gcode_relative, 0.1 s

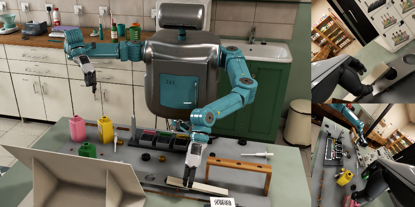R 464 -329 255, -1 0 -100, 72 70 0, 40, tips 15 9 124, 15 84 126, 6 44 74. L 729 142 66, 1 -10 -100, -100 -7 -1, 42, tips 15 -18 125, 24 -75 126, 6 -75 126. Base. Camera 1622 247 834, -86 -21 -46, -24 97 0

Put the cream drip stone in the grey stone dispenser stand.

T2 G91 G1 X-0.4 Y6.3 Z-1.3 A-0.4 B-0.1 C-0.1 S42.6
